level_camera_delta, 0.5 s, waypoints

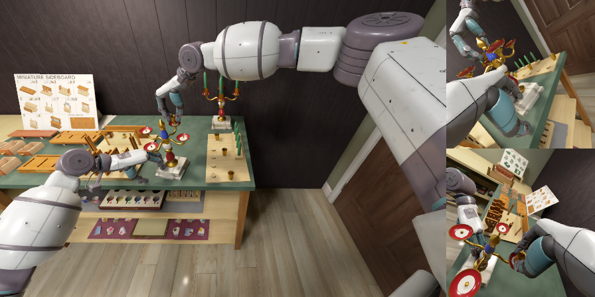R -204 333 609, 0 100 0, -94 0 33, 14, tips 21 39 153, 34 73 155, 9 74 154. L -295 519 473, 26 93 26, -69 36 -63, 61, tips 22 -17 153, 30 -99 155, 6 -99 154. Base. Head -24 40. Camera 562, 0 64 77, 100 0 0

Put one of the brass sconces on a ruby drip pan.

R499502501500541500486t502514496i499493497m500495498 L500516499495500502485t500501500i500500500m500509500 B500500500
